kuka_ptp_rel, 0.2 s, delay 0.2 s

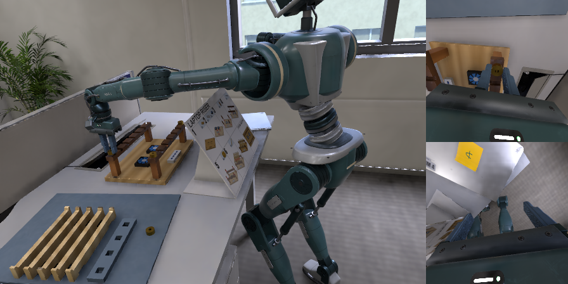R joints 89 44 -81 130 -85 97 -94, 326 -133 209, 0 0 -100, 0 -100 0, 110. L joints 106 73 -121 63 102 -78 105, 439 605 130, 0 0 -100, 89 46 0, 25. Torso joints 352. Base. Camera -602 930 605, 71 -55 -43, -64 -76 -9

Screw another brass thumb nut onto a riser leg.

R: PTP_REL {A1 -0.04, A2 0.01, A3 -0.03, A4 0.01, A5 -0.06, A6 -0.03, A7 0.00}
L: PTP_REL {A1 -0.19, A2 -0.04, A3 0.16, A4 -0.11, A5 0.01, A6 -0.04, A7 -26.12}
L: GRIP(16.3)
